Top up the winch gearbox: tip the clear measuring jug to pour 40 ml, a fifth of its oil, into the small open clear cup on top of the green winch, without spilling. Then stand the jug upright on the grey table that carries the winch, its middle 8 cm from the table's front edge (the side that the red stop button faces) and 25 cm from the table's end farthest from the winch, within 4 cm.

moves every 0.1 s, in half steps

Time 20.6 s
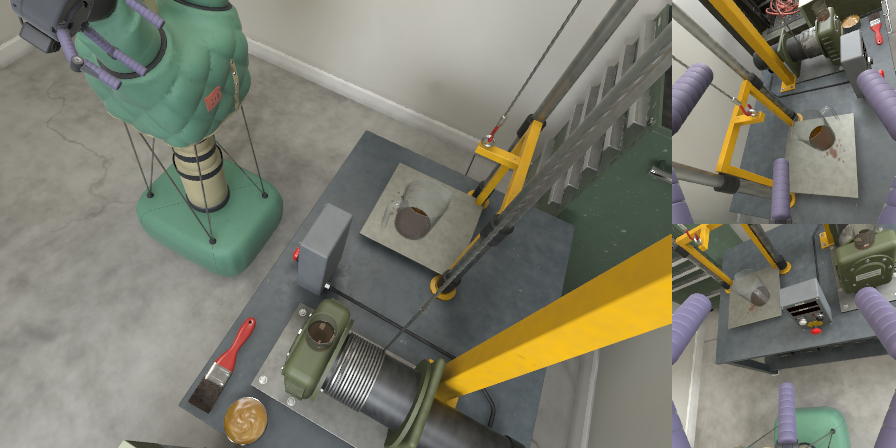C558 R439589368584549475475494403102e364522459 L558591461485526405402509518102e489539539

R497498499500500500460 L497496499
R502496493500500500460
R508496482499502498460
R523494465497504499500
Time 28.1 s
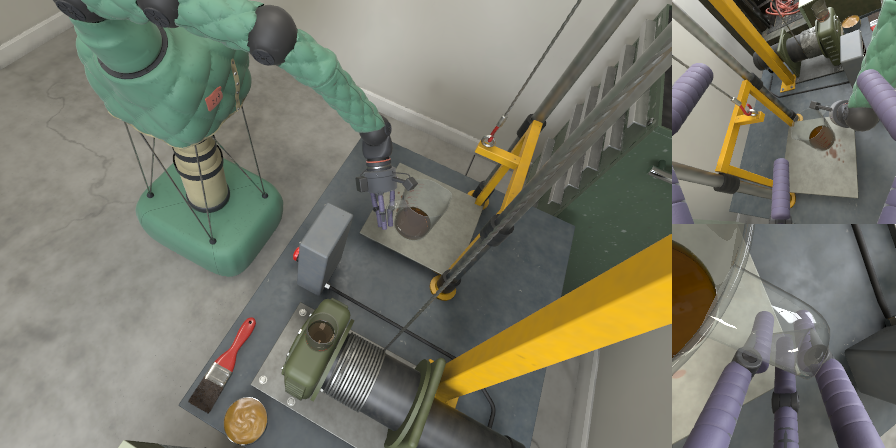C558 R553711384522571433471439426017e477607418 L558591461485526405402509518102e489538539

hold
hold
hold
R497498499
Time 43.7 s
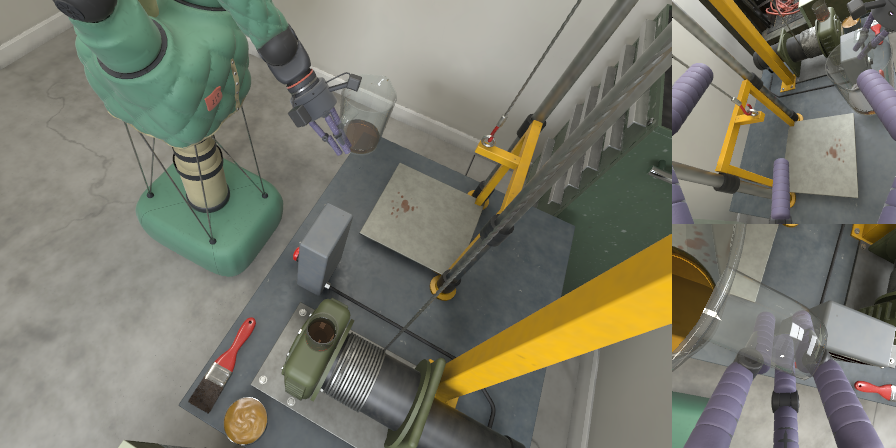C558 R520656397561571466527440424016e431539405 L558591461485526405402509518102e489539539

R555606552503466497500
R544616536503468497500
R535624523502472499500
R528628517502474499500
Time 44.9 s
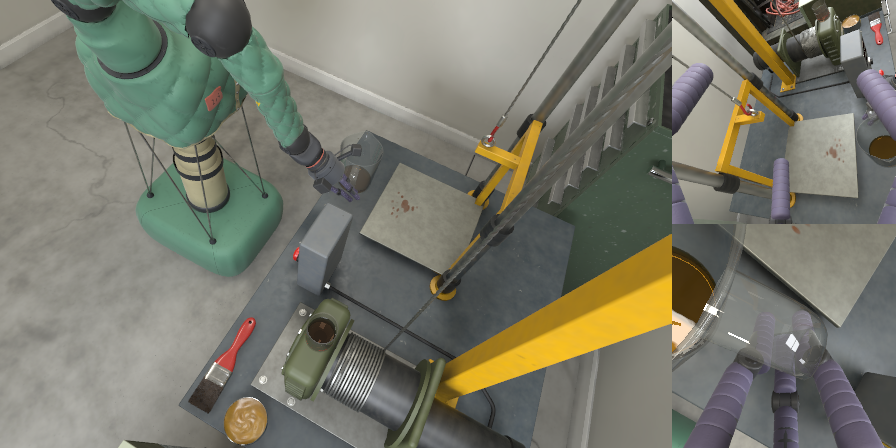C558 R533714406569571487549441436016e460589397 L558591461485526405402509518102e489538539

R497540499
R497528499
hold
R497502499
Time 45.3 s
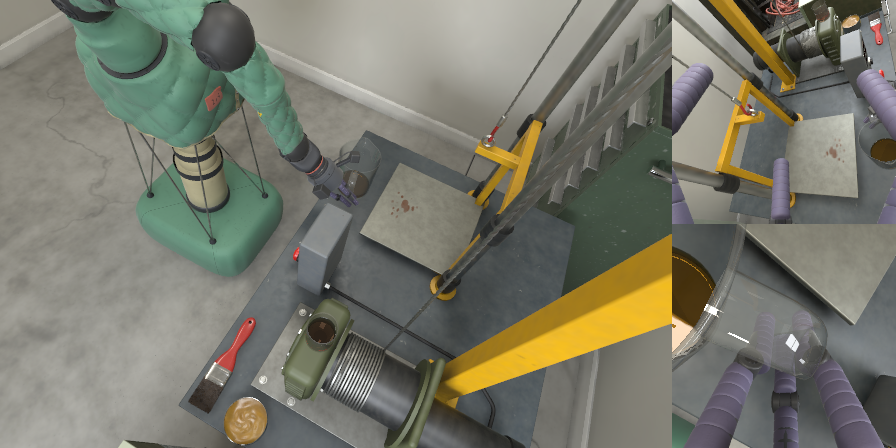C558 R533720406569571487549441436016e461595397 L558591461485526405402509518102e489538539

hold
hold
hold
hold
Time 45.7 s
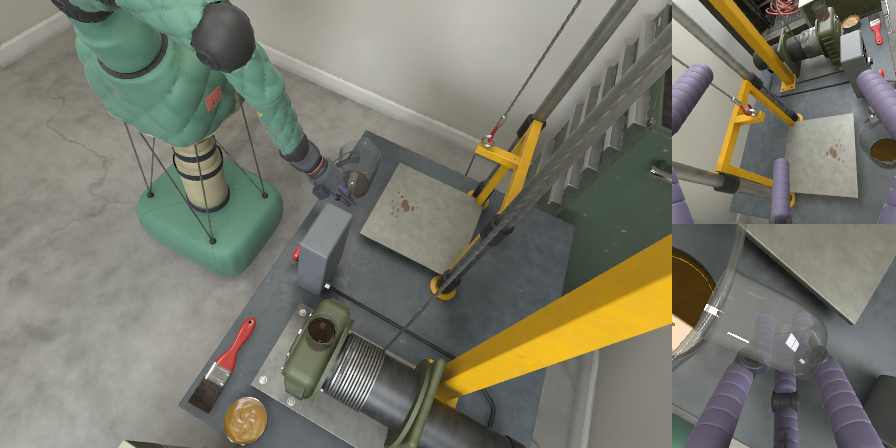C558 R532720406569571487549441436016e461595397 L558591461485526405402509518102e489538539

R497498499
hold
hold
R499498498500498500528
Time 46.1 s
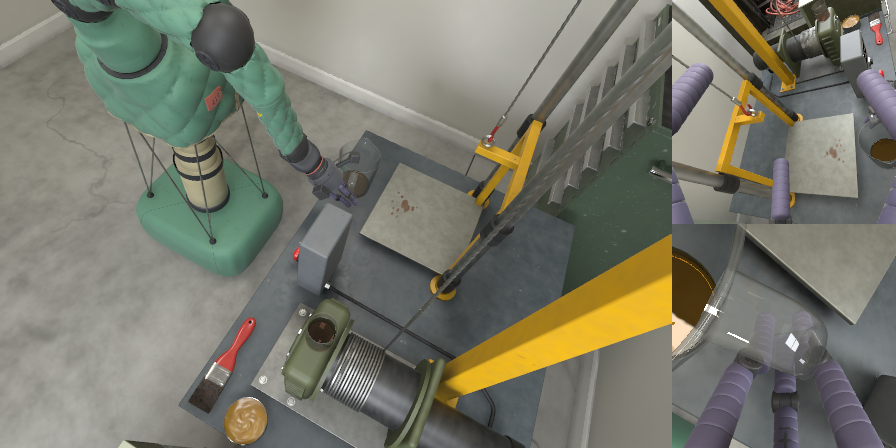C558 R532720406569571487549441436016e460596397 L558591461485526405402509518102e489538539

hold
hold
R497498499
hold
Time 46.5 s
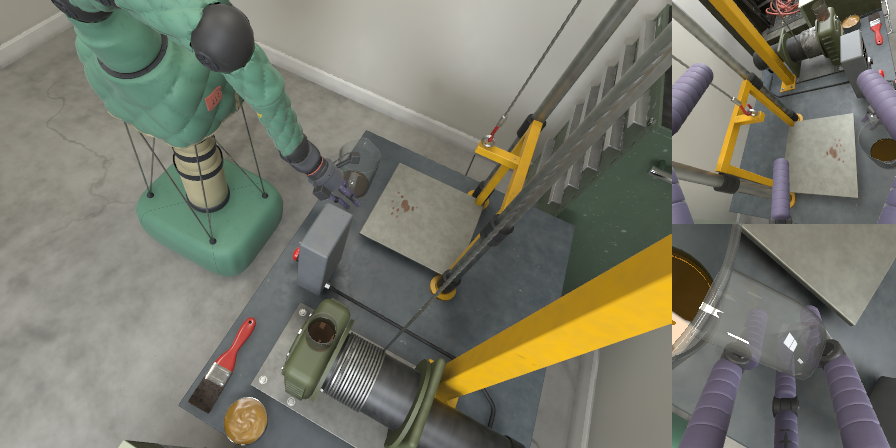C558 R533720406569571488549441436038e460596396 L558591461485526405402509518102e489538539

hold
hold
hold
hold
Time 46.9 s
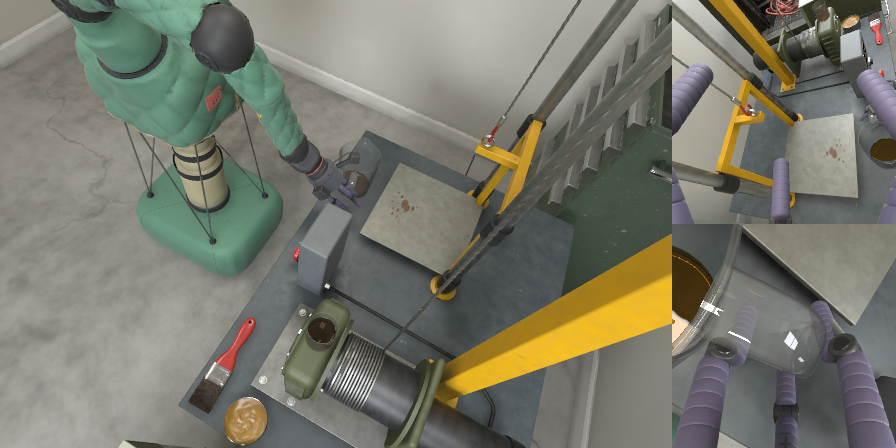C558 R532720406569571488549441436044e460596396 L558591461485526405402509518102e489538539

hold
R492488501
R484478502
R472462505
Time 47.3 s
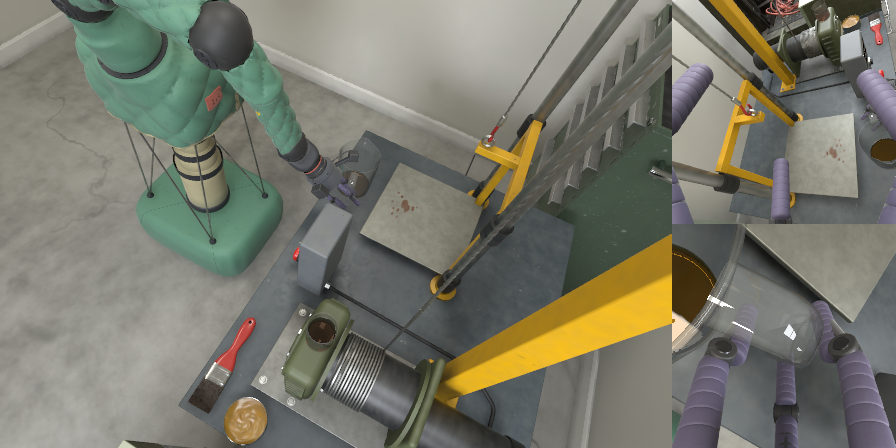C558 R532719406569571488549441436044e460594396 L558591461485526405402509518102e489538539

R462448506
R452432508
R443422509
R439412509
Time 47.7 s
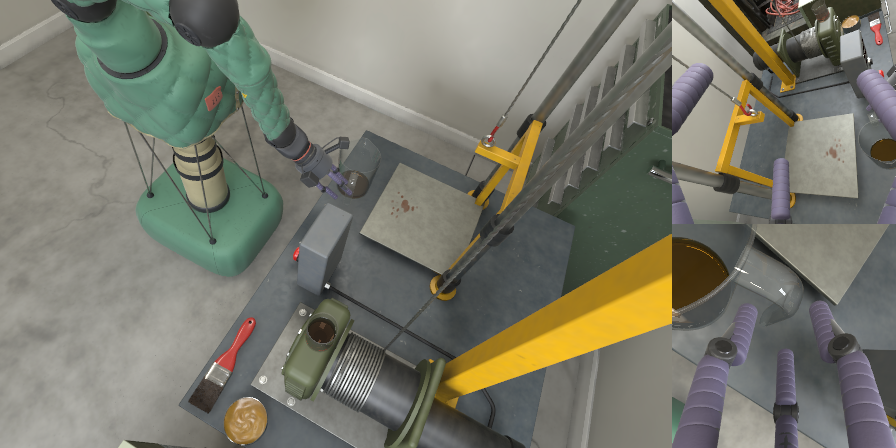C558 R523707408569571488549441436044e455584395 L558591461485526405402509518102e489538539

R440410511
R448416510
R458426508
R468446506
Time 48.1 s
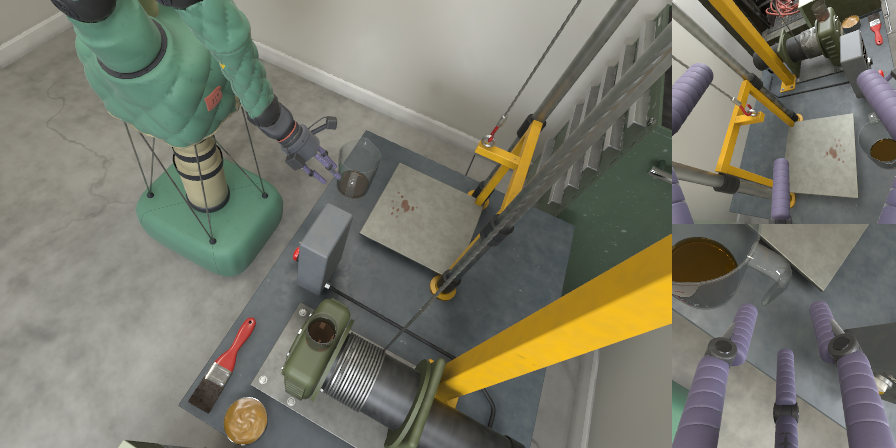C558 R514693409569571488549441436044e448569396 L558590461485526405402509518102e489539539

R478460504
hold
R496488500
hold
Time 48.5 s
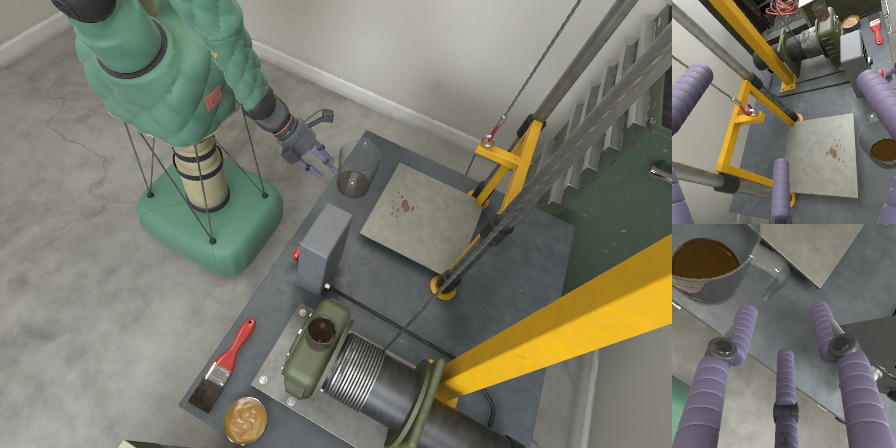C558 R512689410569571488549441436044e445565396 L558591461485526405402509518102e489539539

hold
hold
hold
hold
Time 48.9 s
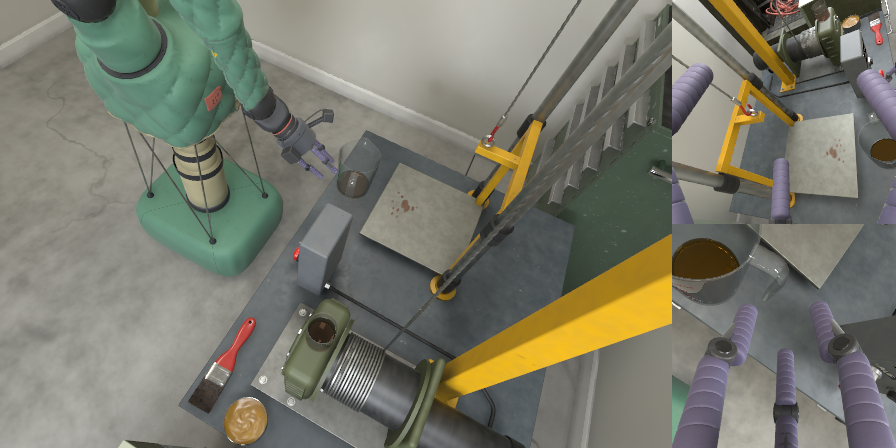C558 R512689410569571488549441436044e445565396 L558591461485526405402509518102e489539539

hold
hold
hold
hold
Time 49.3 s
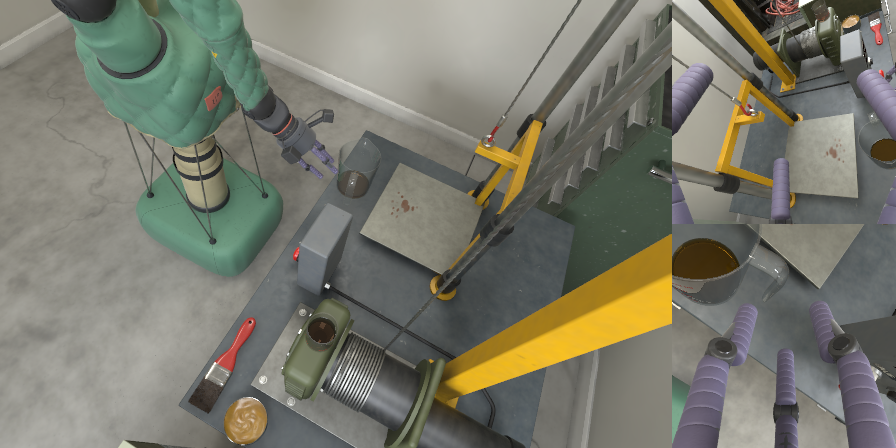C558 R513689410569571488549441436044e445565396 L558591461485526405402509518102e489539539

hold
hold
hold
hold
